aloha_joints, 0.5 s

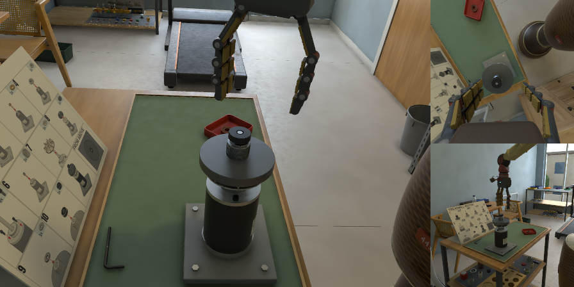R joints 10 5 25 90 0 59 118, 575 -92 324, 1 0 -100, -79 62 -1, 95. Torso joints 248. Base. Camera 790 340 568, -27 -77 -57, -95 29 6
[0.170, 0.084, 0.442, 1.569, 0.000, 1.034, 2.066, 0.72, 0.248, 0.000, 0.000, 0.000]

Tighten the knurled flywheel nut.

[0.171, 0.011, 0.449, 1.636, 0.000, 1.037, 1.127, 1.00, 0.248, 0.000, 0.000, 0.000]
